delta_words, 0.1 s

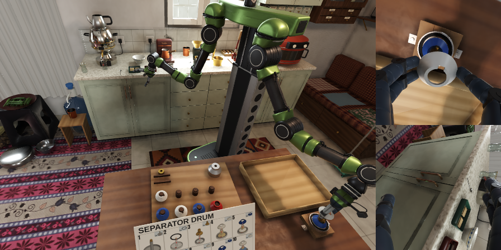R -359 750 1510, -74 62 26, -58 -79 20, 126, tips 0 -75 146, 12 74 147, -12 74 147. L 643 780 396, 0 100 0, -90 0 -44, 52, tips 0 34 145, 12 -34 147, -12 -36 147. Base. Camera 902, 4 64 77, 100 -6 0

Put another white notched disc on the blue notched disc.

R right 0 tipaway 0i500500500m500500500 L right 7 near 3 tipaway 0 close 15t500490498i500509498m500507499 B500500500
